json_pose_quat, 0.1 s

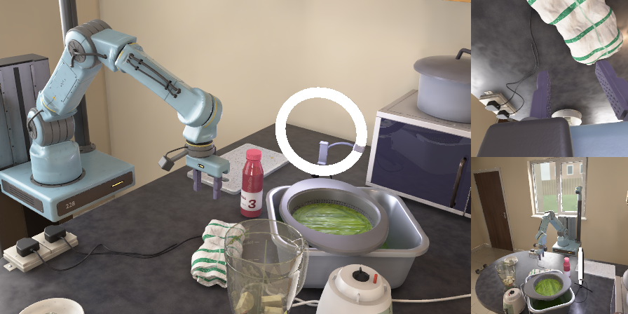R 649 9 177, -1 0 -100, 100 -2 -1, 50. Camera 1324 -762 716, -54 73 -41, 80 61 3
{"arm": {"position": [0.649, 0.009, 0.177], "rotation": [0.002, -0.714, -0.700, 0.002], "gripper": 0.050}}

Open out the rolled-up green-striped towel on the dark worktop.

{"arm": {"position": [0.666, 0.012, 0.160], "rotation": [0.003, -0.653, -0.757, 0.002]}}
